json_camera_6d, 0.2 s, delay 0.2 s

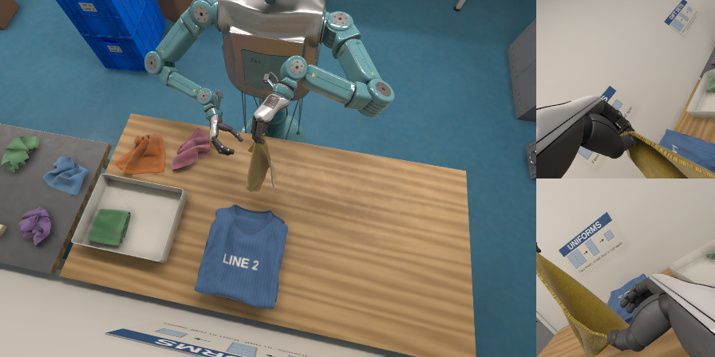R -126 -129 1098, 83 55 3, -52 80 -31, 43, tips 15 18 125, 21 76 126, 4 76 126. L -24 -121 881, -16 79 60, 52 -45 73, 0, tips 20 -42 123, 22 -56 125, 4 -50 122. Base. Camera 1982, -1 -37 -93
{"right": {"position": [-0.126, -0.129, 1.098], "rotation": [0.196, -0.245, -0.949, -0.517, 0.797, -0.313], "gripper": 0.043, "thumb": [0.015, 0.018, 0.125], "index": [0.021, 0.076, 0.126], "middle": [0.004, 0.076, 0.126]}, "left": {"position": [-0.024, -0.121, 0.881], "rotation": [-0.841, -0.424, 0.336, 0.518, -0.449, 0.729], "gripper": 0.000, "thumb": [0.020, -0.042, 0.123], "index": [0.022, -0.056, 0.125], "middle": [0.004, -0.050, 0.122]}, "base": [0.000, 0.000, 0.000]}

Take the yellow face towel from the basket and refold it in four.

{"right": {"position": [-0.090, -0.119, 1.100], "rotation": [0.259, -0.244, -0.934, -0.408, 0.849, -0.335], "gripper": 0.044, "thumb": [0.015, 0.018, 0.125], "index": [0.021, 0.076, 0.126], "middle": [0.004, 0.077, 0.126]}, "left": {"position": [-0.024, -0.121, 0.881], "rotation": [-0.840, -0.425, 0.337, 0.518, -0.448, 0.728], "gripper": 0.000, "thumb": [0.021, -0.079, 0.101], "index": [0.019, -0.029, 0.111], "middle": [0.005, -0.044, 0.118]}, "base": [0.000, 0.000, 0.000]}
